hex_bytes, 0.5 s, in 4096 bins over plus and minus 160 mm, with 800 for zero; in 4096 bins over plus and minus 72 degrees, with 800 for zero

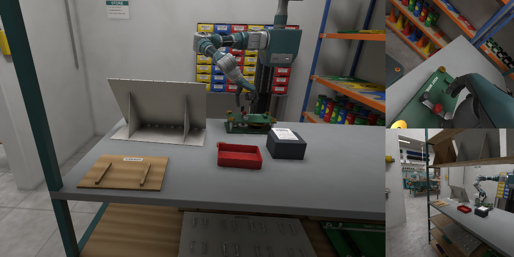R 265 320 1074, 2 100 0, 100 -2 6, 49, tips 15 15 124, 24 79 125, 7 79 125, -10 40 66, -21 39 60. Base. Camera 455, 1 39 92, 100 -2 0

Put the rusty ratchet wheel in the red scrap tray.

5DB7C37C280F8012035A7800800800800800800800800800800800800800800800800800800
